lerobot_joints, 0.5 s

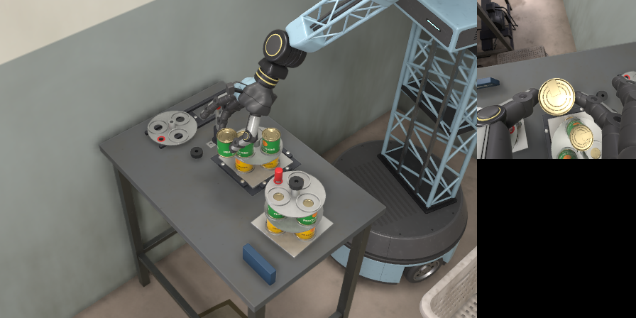R joints -53 60 -50 114 124 29 2, 788 154 225, 56 3 -83, 4 -100 -1, 49, tips 0 -37 176, 30 94 176, 0 35 178, -30 96 176. Torso joints 704. Base. Camera 1225 1204 1324, -28 -63 -72, -91 41 0
{"j1.pos": -52.8, "j2.pos": 59.6, "j3.pos": -49.7, "j4.pos": 113.9, "j5.pos": 124.1, "j6.pos": 29.1, "j7.pos": 1.8, "grip.pos": 32, "thumb_x.pos": 0.0, "thumb_y.pos": -37.0, "thumb_z.pos": 175.7, "index_x.pos": 30.3, "index_y.pos": 94.4, "index_z.pos": 176.2, "middle_x.pos": 0.0, "middle_y.pos": 34.9, "middle_z.pos": 178.0, "ring_x.pos": -30.3, "ring_y.pos": 96.0, "ring_z.pos": 176.1, "t1.pos": 704.4, "forward.pos": 0.0, "left.pos": 0.0, "turn_left.pos": 0.0}

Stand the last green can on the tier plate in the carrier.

{"j1.pos": -43.4, "j2.pos": 47.8, "j3.pos": -30.6, "j4.pos": 113.7, "j5.pos": 121.5, "j6.pos": -8.1, "j7.pos": 26.2, "grip.pos": 22, "thumb_x.pos": 0.0, "thumb_y.pos": -22.6, "thumb_z.pos": 172.5, "index_x.pos": 30.3, "index_y.pos": 94.3, "index_z.pos": 176.3, "middle_x.pos": 0.0, "middle_y.pos": 12.9, "middle_z.pos": 172.1, "ring_x.pos": -30.3, "ring_y.pos": 95.7, "ring_z.pos": 176.2, "t1.pos": 704.3, "forward.pos": -0.2, "left.pos": 0.0, "turn_left.pos": 0.0}
